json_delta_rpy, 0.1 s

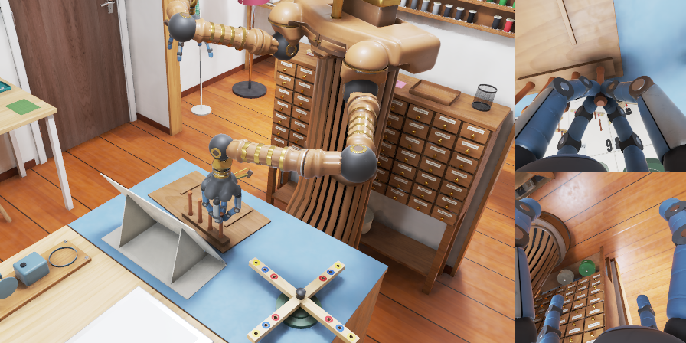R 321 -690 322, 1 0 -100, -78 -63 -1, 195, tips 0 -110 179, 109 0 179, 0 109 179, -109 0 179. L 651 257 122, 0 0 -100, -73 69 0, 6, tips 0 14 177, 13 0 177, 0 -12 177, -13 0 177. Base. Camera 1245 1352 1204, -45 -68 -58, -85 52 5

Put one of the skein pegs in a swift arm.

{"left": {"position": {"x": 0.1, "y": 0.2, "z": 5.6}, "grip": 0.00}}
